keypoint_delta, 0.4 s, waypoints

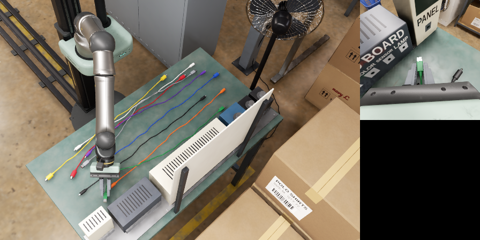R -198 1395 472, 0 69 -72, -100 0 -1, 14. Camera 2336, 6 86 51, 100 -7 0

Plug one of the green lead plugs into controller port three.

R497498529560499527593500510
